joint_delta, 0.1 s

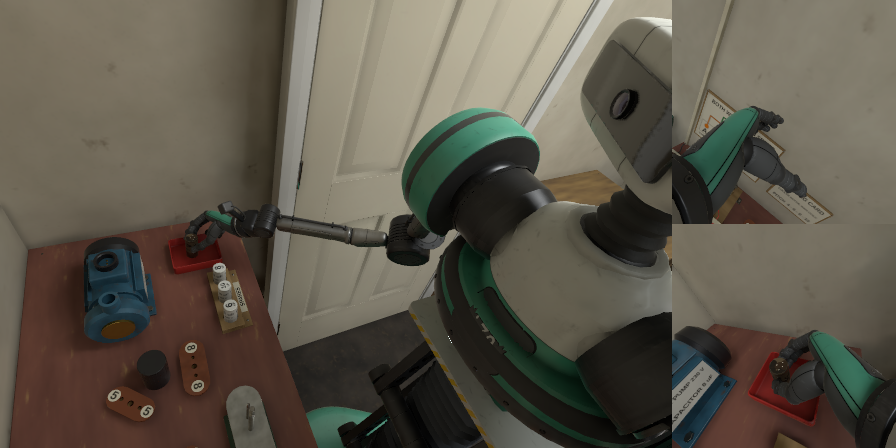R joints -17 13 33 93 8 -30 75, 384 -567 908, 71 9 -70, 12 -99 -1, 23, tips 15 28 124, 24 66 125, 6 67 125, -10 43 56, -22 42 51. L joints 38 22 -8 134 16 -88 95, 504 163 1430, 70 -65 -30, -70 -71 -8, 96, tips 15 12 123, 21 -106 124, 4 -106 125, -13 -107 122, -28 -104 102. Torso joints 439. Base. Camera 419 119 1671, -39 -61 -69, -91 38 18

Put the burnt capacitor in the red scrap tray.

R507498496473494521501485t502516496i499491497m500492497r500500500l501499501 L501500500500500499500500 B500500500
